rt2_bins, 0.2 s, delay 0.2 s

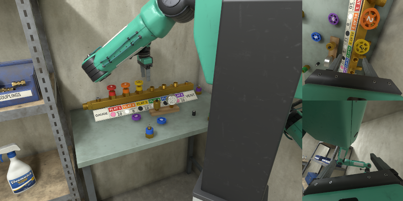R 157 25 332, -13 79 60, 90 -16 41, 110. L 397 579 189, 4 -2 -100, 60 80 1, 64. Base. Camera -581 -16 609, 77 45 -45, 49 -87 -2

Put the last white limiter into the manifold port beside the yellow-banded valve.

0 128 128 128 128 128 128 0 140 91 123 126 124 128 106 128 128 128
